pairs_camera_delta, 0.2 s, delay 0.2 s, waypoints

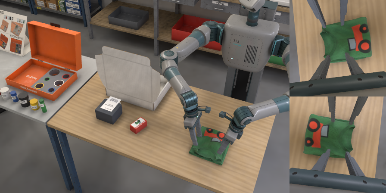R 278 224 1724, 24 82 52, -46 57 -68, 56. L 395 262 1678, -22 67 71, 44 -58 69, 56. Base. Camera 2183, -3 -75 -66

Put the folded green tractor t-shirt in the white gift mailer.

R: position x=+3 y=+17 z=+20 rotation rx=+1.0 ry=-0.1 rz=-0.7 | L: position x=+3 y=+17 z=+20 rotation rx=+1.7 ry=+0.8 rz=-0.2 | base forward=-1 left=+0 turn_left=+0.0
